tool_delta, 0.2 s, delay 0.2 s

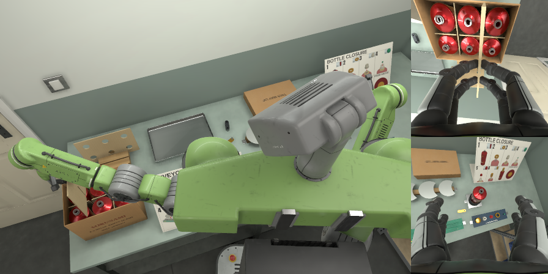R 576 869 767, 17 75 64, 95 -29 8, 126, tips 18 -74 147, 18 74 147, -18 74 147, -18 -74 147. L -575 921 490, -3 98 21, -93 5 -36, 0, tips 19 7 146, 18 -7 146, -18 -9 146, -18 6 146. Base. Camera 1297, -5 82 58, 100 6 0

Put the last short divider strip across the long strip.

R500500500500500500500i500500500m500500500 L507500510501490500501t500487493i500518490m500517492r500482490 B500500500
